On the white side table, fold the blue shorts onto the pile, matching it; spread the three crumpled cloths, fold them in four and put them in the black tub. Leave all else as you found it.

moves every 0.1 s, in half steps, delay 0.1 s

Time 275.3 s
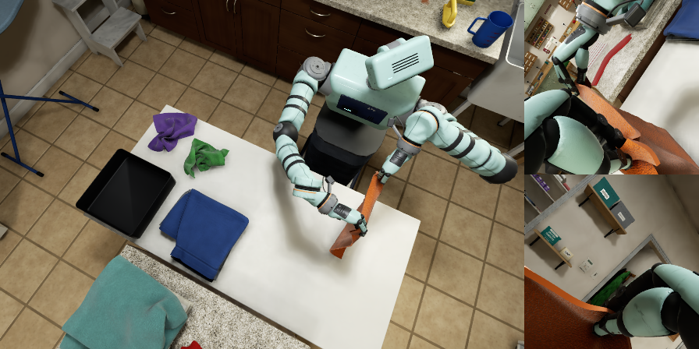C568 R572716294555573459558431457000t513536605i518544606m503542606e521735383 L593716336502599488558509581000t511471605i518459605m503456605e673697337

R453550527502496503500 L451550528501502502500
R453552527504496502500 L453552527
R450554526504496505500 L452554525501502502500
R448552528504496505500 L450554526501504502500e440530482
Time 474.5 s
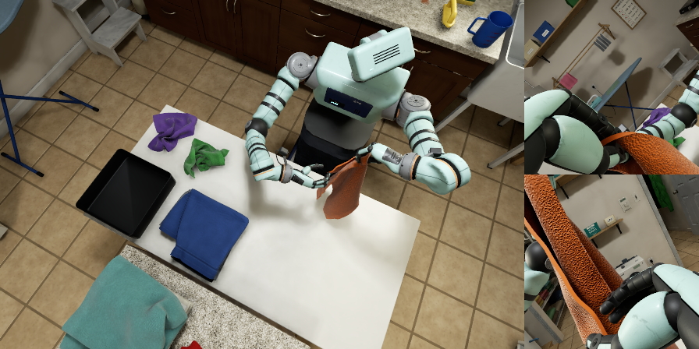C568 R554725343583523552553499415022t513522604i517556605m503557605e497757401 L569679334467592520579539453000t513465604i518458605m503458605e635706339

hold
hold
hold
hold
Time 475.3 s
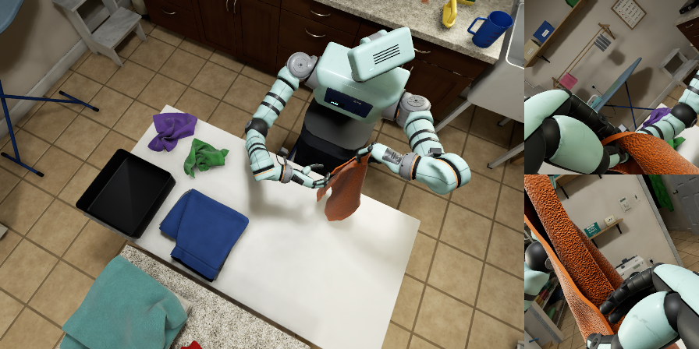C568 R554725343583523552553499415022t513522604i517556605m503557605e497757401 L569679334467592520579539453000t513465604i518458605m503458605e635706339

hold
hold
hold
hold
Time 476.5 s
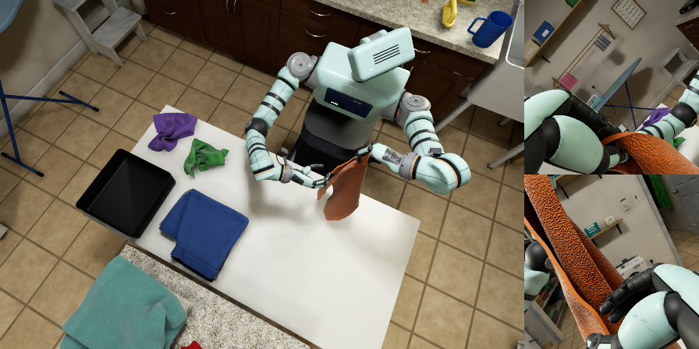C568 R554725343583523552553499415022t513522604i517556605m503557605e497757401 L569679334467592520579539453000t513465604i518458605m503458605e635706339

hold
hold
hold
hold
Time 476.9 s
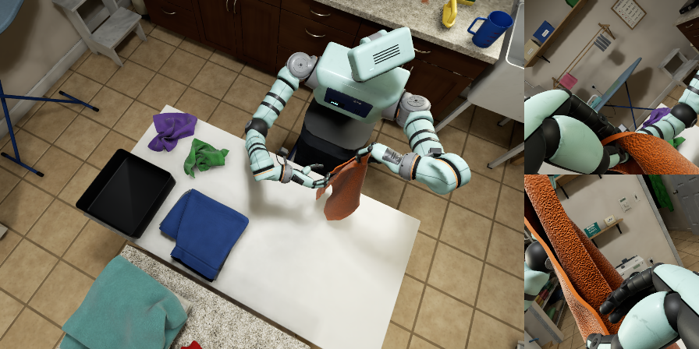C568 R554725343583523552553499415022t513522604i517556605m503557605e497757401 L569679334467592520579539453000t513465604i518458605m503458605e635706339

hold
hold
hold
hold
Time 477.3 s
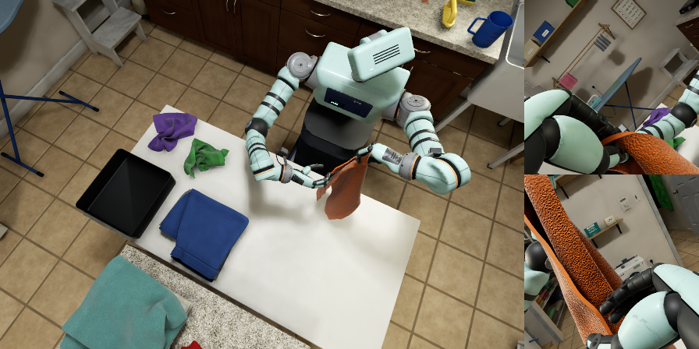C568 R554725343583523552553499415022t513522604i517556605m503557605e497757401 L569679334467592520579539453000t513465604i518458605m503458605e635706339

hold
hold
hold
hold
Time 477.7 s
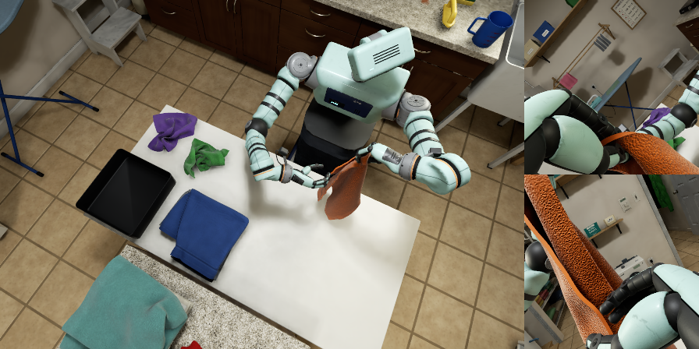C568 R554725343583523552553499415022t513522604i517556605m503557605e497757401 L569679334467592520579539453000t513465604i518458605m503458605e635706339

hold
hold
hold
hold
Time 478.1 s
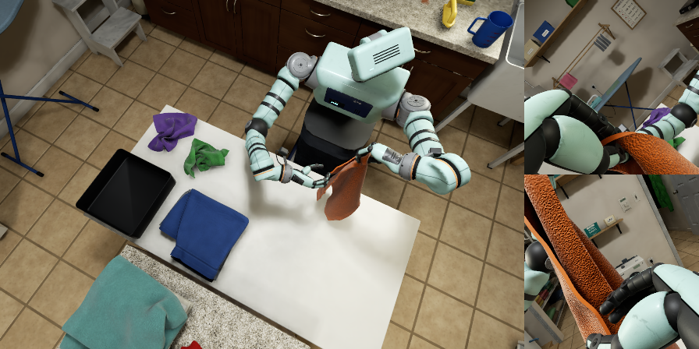C568 R554725343583523552553499415022t513522604i517556605m503557605e497757401 L569679334467592520579539453000t513465604i518458605m503458605e635706339

hold
hold
hold
hold
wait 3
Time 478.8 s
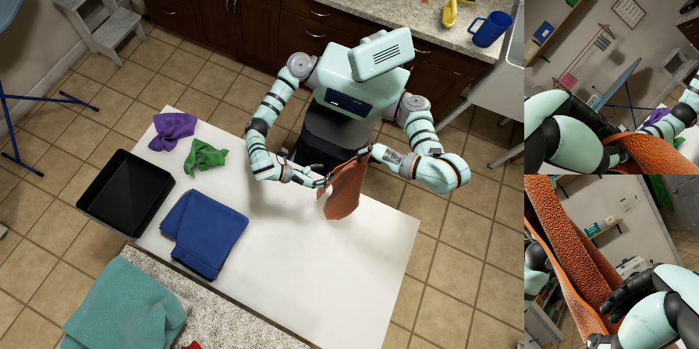C568 R554725343583523552553499415022t513522604i517556605m503557605e497757401 L569679334467592520579539453000t513465604i518458605m503458605e635706339

hold
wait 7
R502500499500502500500
R503502498500504500500
R505502496500506500500
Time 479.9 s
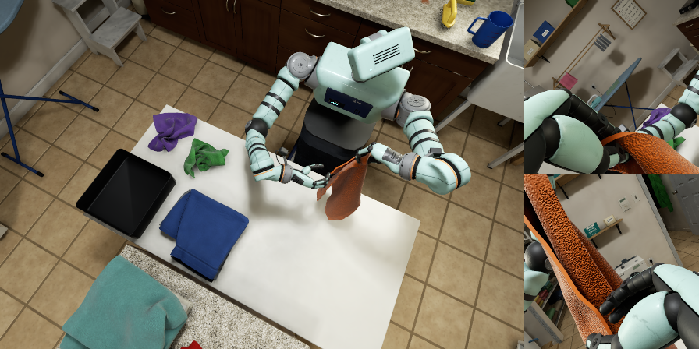C568 R554725343583523551552500415022t513522604i517556605m503557605e497758401 L569679334467592520579539453000t513465604i518458605m503458605e635706339

R506500498500506500500
R508500501500506500500
R512502503
R515502507500504500500
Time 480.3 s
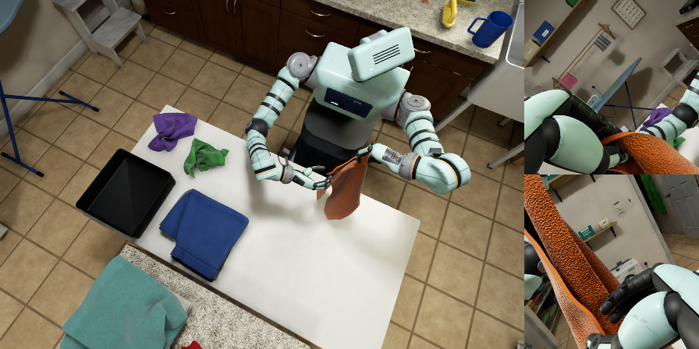C568 R556726342585523547549500413022t513522604i517556605m503557605e497759401 L569679334467592520579539453000t513465604i518458605m503458605e635706339

R515500511500506500500
R518498514500506500500
R519498516500504500500
R517500517500502500500
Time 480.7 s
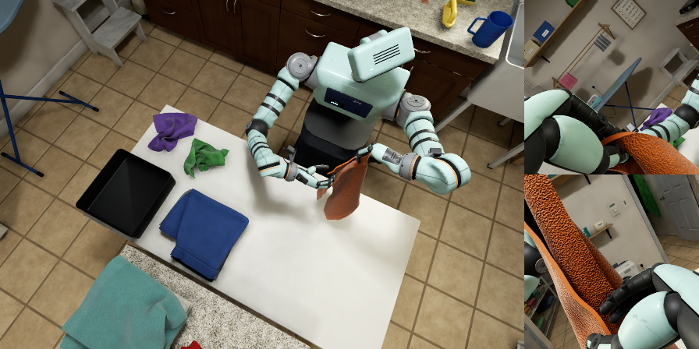C568 R559726344587523544545500411022t513522604i517556605m503557605e497762403 L569679334467592520579539453000t513465604i518458605m503458605e635706339

R515498517500502500500
hold
R504498505
hold
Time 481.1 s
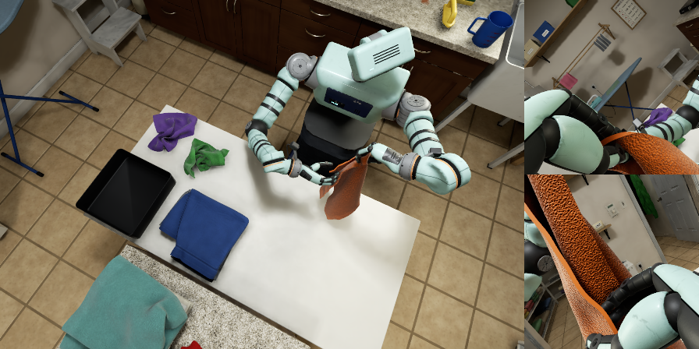C568 R562727346587522543544500410022t513522604i517556605m503557605e497763404 L570679334467592520579539453000t513465604i518458605m503458605e635706339

hold
hold
hold
hold
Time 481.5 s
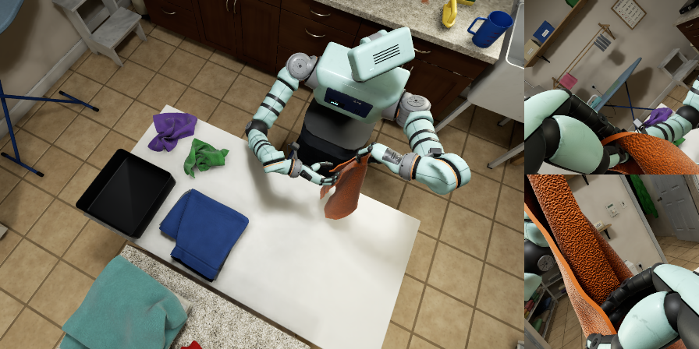C568 R562727346587522543544500410022t513522604i517556605m503557605e497763404 L569679334467592520579539453000t513465604i518458605m503458605e635706339

hold
hold
hold
hold
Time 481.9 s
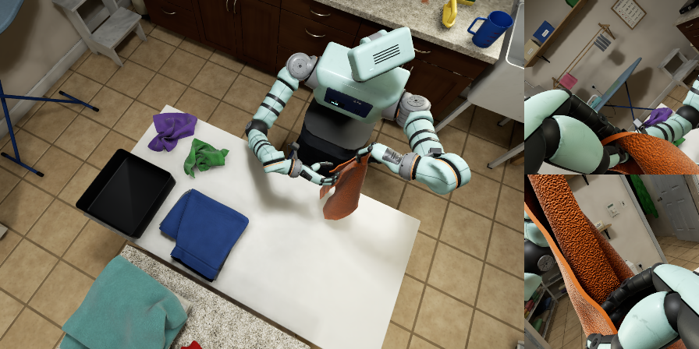C568 R562727346587522543544500410022t513522604i517556605m503557605e497763404 L569679334467592520579539453000t513465604i518458605m503458605e635706339

hold
hold
hold
hold
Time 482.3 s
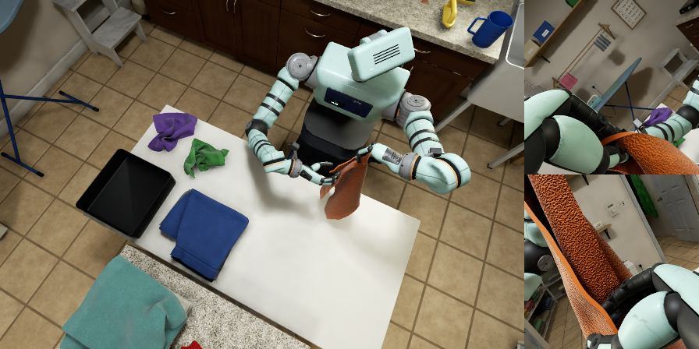C568 R562727346587522543544500410022t513522604i517556605m503557605e497763404 L569679334467592520579539453000t513465604i518458605m503458605e635706339

hold
hold
hold
hold
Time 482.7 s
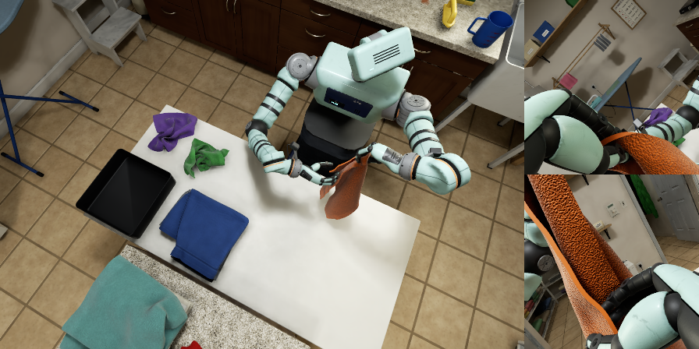C568 R562727346587522543544500410022t513522604i517556605m503557605e497763404 L569679334467592520579539453000t513465604i518458605m503458605e635706339

hold
hold
hold
hold
R502498506
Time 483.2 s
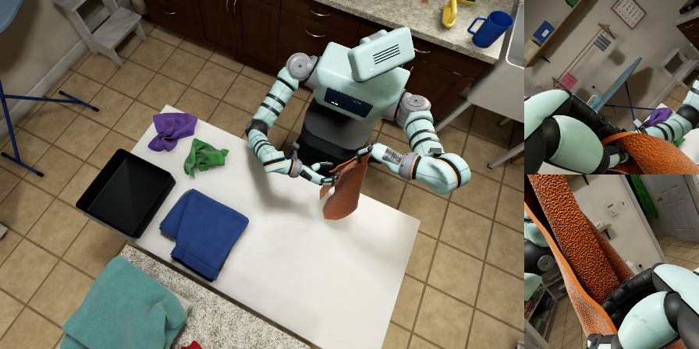C568 R562727346587522543544500410022t513522604i517556605m503557605e497763404 L569679334467592520579539453000t513465604i518458605m503458605e635706339

R506498508
R507500510
R508500511
R508498511
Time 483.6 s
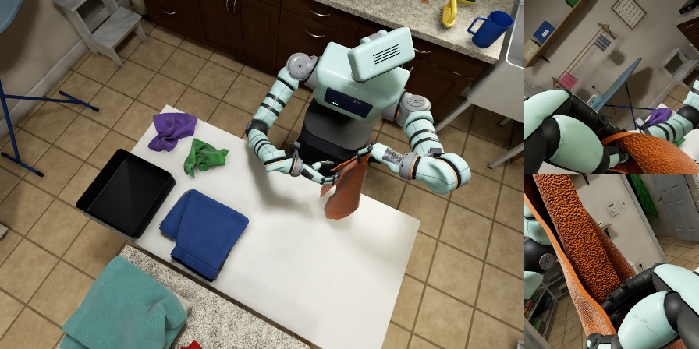C568 R564727347587522543544500410022t513522604i517556605m503557605e497765404 L569679334467592520579539453000t513465604i518458605m503458605e635706339

R507498510
hold
hold
hold
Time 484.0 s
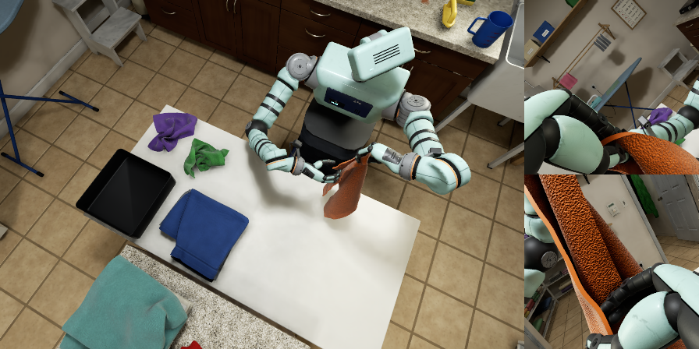C568 R564728348587522543544500410022t513522604i517556605m503557605e497765405 L570679334467592520579539453000t513465604i518458605m503458605e635706339

hold
hold
Rt500501500i500498500m500498500
Rt500504500i500496500m500495500
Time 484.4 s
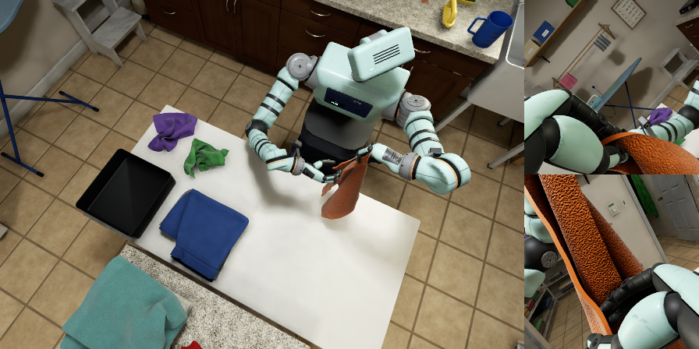C568 R564728348587522543544500410022t513522604i517556605m503556605e497765405 L569679334467592520579539453000t513465604i518458605m503458605e635706339

hold
Ri500496500m500495500
Rt500503500i500496500m500495500
Ri500496500m500495500
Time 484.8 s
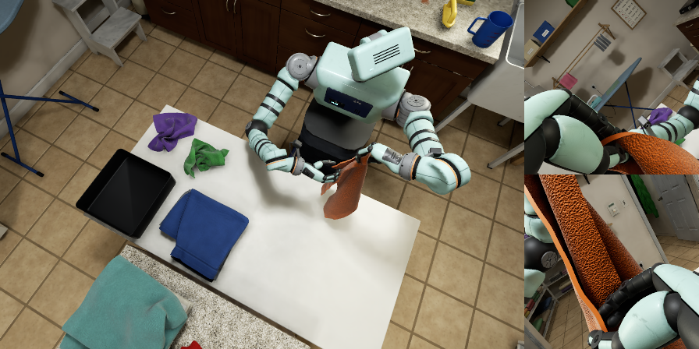C568 R564727348587522543544500410012t513526604i517551605m504550605e497765405 L569679334467592520579539453000t513465604i518458605m503458605e635706339

Rt500503500i500495500m500495500
Ri500495500m500495500
Rt500503500i500495500m500495500
Rt500503501i500495500m500495500
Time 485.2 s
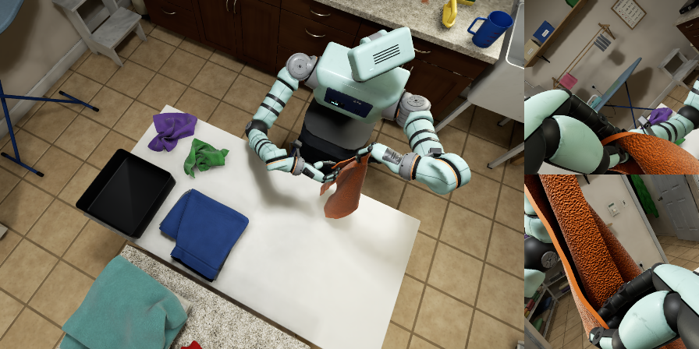C568 R564727348587522543544500410004t513529604i517546605m503545605e497765405 L569679334467592520579539453000t513465604i518458605m503458605e635706339

Rt500503501i500495500m500495500
Rt500504500i500494499m500495500
Rt500506500i500494499
Rt500508499i500494498
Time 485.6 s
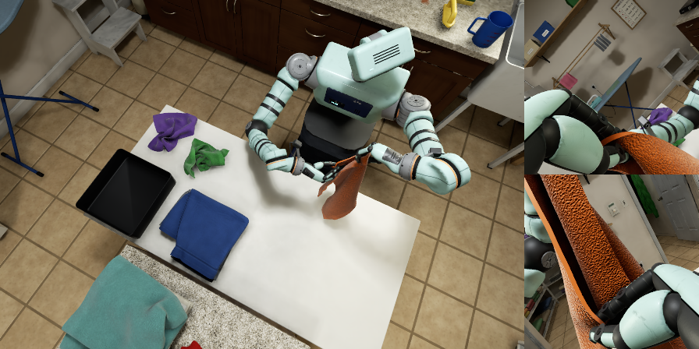C568 R564727348587522543544500410000t513529605i518543606m503540606e497765405 L569679334467592520579539453000t513465604i518458605m503458605e635706339

Rt500510497i499493498m500496498
Rt502525489i498483492m501490495
Rt505538478i496474485m502486491
Rt505541475i496473483m502486491
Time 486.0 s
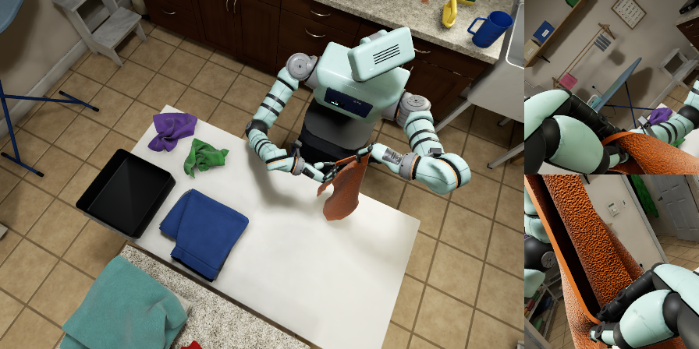C568 R564727348587522543544500410000t514532605i518541605m504536605e497765405 L569679334467592520579539453000t513465604i518458605m503458605e635706339

hold
hold
hold
hold
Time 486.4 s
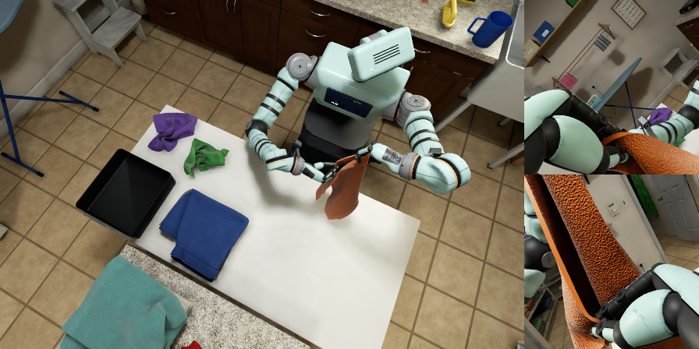C568 R564727348587522543544500410000t514533605i518541605m504535604e497765405 L569679334467592520579539453000t513465604i518458605m503458605e635706339

hold
hold
hold
hold
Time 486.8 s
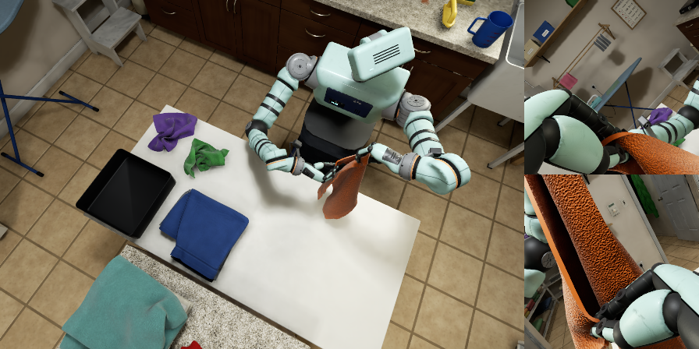C568 R564727348587522543544500410000t514533605i518541605m504535604e497765405 L569679334467592520579539453000t513465604i518458605m503458605e635706339

hold
hold
hold
hold
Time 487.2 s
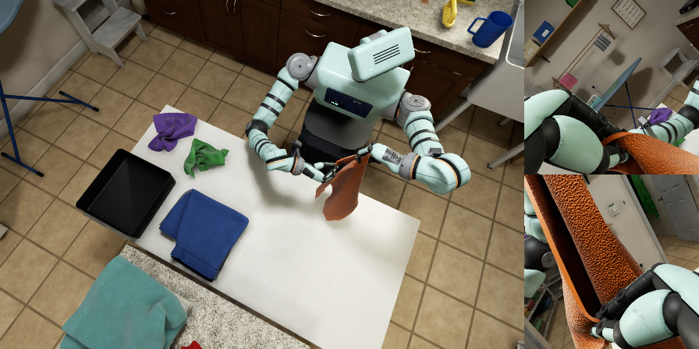C568 R564727348587522543544500410000t514533605i518541605m504535604e497765405 L569679334467592520579539453000t513465604i518458605m503458605e635706339

hold
hold
hold
hold
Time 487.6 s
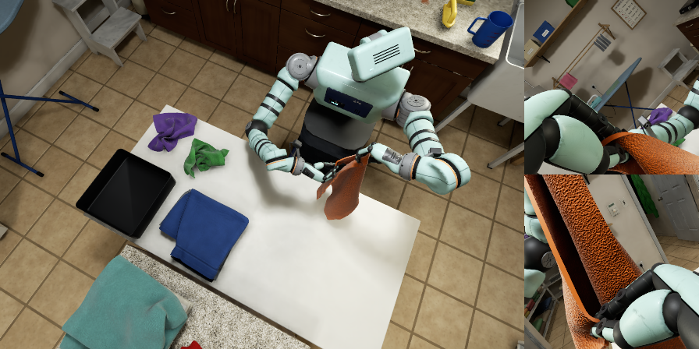C568 R564727348587522543544500410000t514533605i518541605m504535604e497765405 L569679334467592520579539453000t513465604i518458605m503458605e635706339

hold
hold
hold
hold
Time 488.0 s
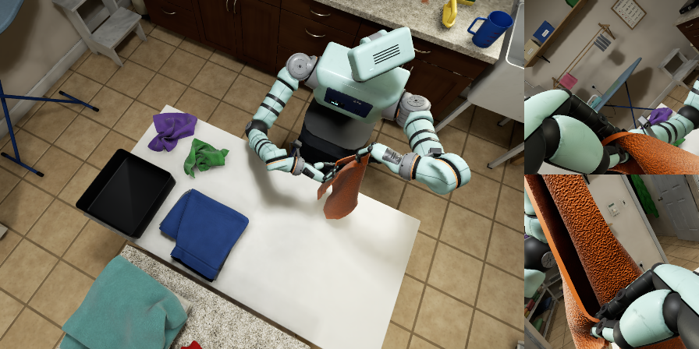C568 R564727348587522543544500410000t514533605i518541605m504535604e497765405 L569679334467592520579539453000t513465604i518458605m503458605e635706339

hold
hold
hold
hold
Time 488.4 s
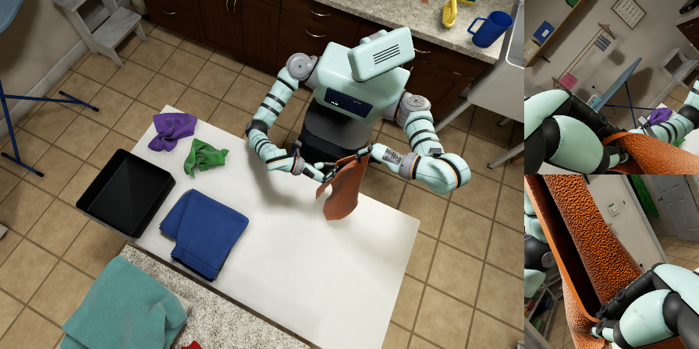C568 R564727348587522543544500410000t514533605i518541605m504535604e497765405 L569679334467592520579539453000t513465604i518458605m503458605e635706339

hold
hold
hold
hold
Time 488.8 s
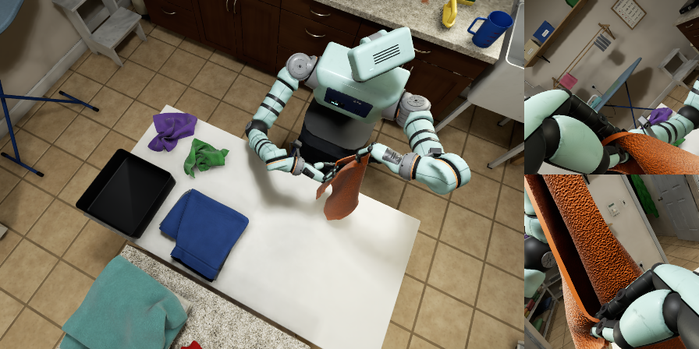C568 R564727348587522543544500410000t514533605i518541605m504535604e497765405 L569679334467592520579539453000t513465604i518458605m503458605e635706339

hold
hold
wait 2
R485494506495502506500 L504498505500494500500
R467490506490502510500 L507500507500486500500e511518495
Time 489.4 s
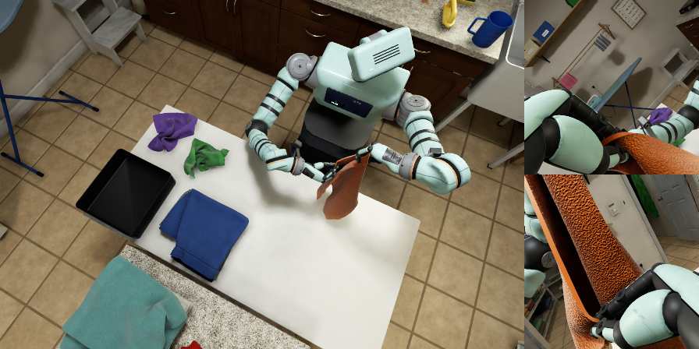C568 R563727348587525542544499410000t514533605i518541605m504535604e496764405 L570679334466592519580539454000t513465604i518458605m503458605e636706338

R460488507488500514500e485482503 L510500510499480498500
R459486505486500515500 L513500511499478498500
R457486502485502516500 L511502509500478497500
R456482497483502517500 L511500509500476497500
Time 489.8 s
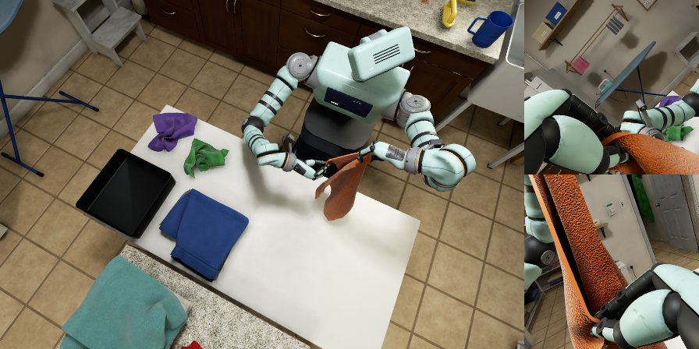C568 R553725348584538538543495410000t514534605i518541605m504535604e492760406 L572680335465593513587538468000t513465604i518458605m503458605e641709337

R458482496481502518500 L513502511498474497500
R461480494482502520500 L515504511498472497500
R469478488481502521500t504537476 L517504513500472497500
R474478482480500520500 L518504512500470497500
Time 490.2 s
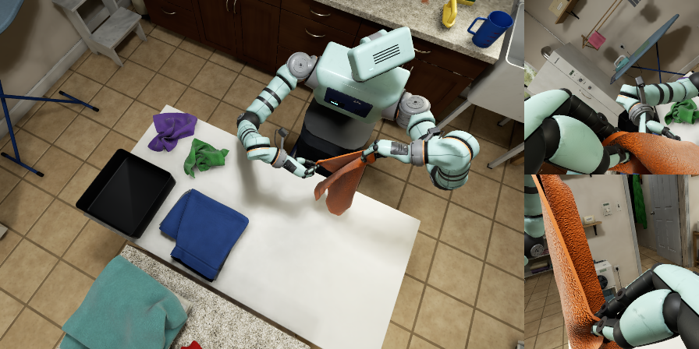C568 R545722346578555531543488411000t515535604i519542606m504534604e489751406 L575682337465593505592536486000t513465604i518458605m503458606e649711337

R480478472477500516500 L517504510499470496500
R485476466473500514500 L517506513500470493500
R491472460471498514500 L517508513499468491500
R494470455471498514500t504535477 L518508514499468491500
